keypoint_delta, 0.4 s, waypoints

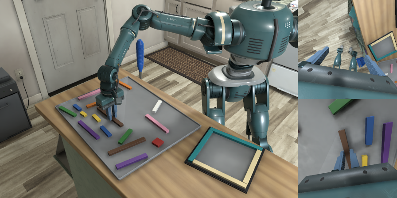R -159 717 856, 0 100 0, -72 0 -69, 16. L 641 420 671, 0 100 0, -99 0 -15, 110. Base. Camera 1602, 0 59 81, 100 0 0

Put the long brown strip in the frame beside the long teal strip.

R534469489496500498506500506 L500500500 B500500500
